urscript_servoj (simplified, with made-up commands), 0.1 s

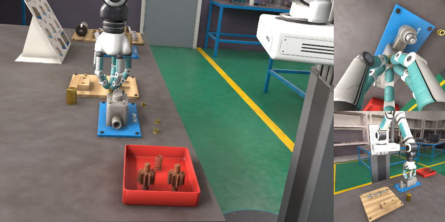R joints -13 43 102 0 36 -152, 585 118 103, 0 0 -100, -96 27 0, 16, tips 0 -16 147, 15 -5 147, 9 13 146, -10 13 147, -15 -5 147. Torso joints 715. Camera 346 1198 441, 6 -94 -35, -99 -10 9
servoj([-0.2199, 0.7435, 1.7716, -0.0018, 0.6238, -2.6477])
rq_move(229)
set_thumb([0.000, -0.016, 0.147])
set_index([0.015, -0.005, 0.147])
set_middle([0.009, 0.013, 0.146])
set_ring([-0.010, 0.013, 0.147])
set_little([-0.015, -0.005, 0.147])
set_torso([0.715])

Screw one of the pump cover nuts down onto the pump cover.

servoj([-0.2178, 0.7567, 1.7678, -0.0014, 0.6143, -2.6461])
rq_move(234)
set_thumb([0.000, -0.012, 0.147])
set_index([0.011, -0.004, 0.147])
set_middle([0.007, 0.011, 0.146])
set_ring([-0.008, 0.011, 0.147])
set_little([-0.011, -0.004, 0.147])
